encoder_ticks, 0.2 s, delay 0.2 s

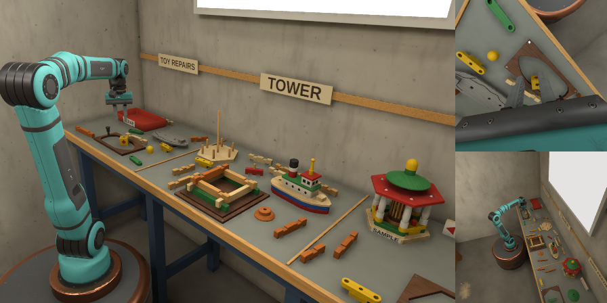R joints -62 -15 115 0 81 -20, 269 381 157, 0 -1 -100, -99 14 0, 26. Base. Camera 155 -1129 636, 36 85 -40, 93 -38 4
1348,1872,3353,2044,2969,1816,26,0,0,2048

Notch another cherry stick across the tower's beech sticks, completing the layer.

1221,1952,3287,2048,2953,1802,26,0,0,2048
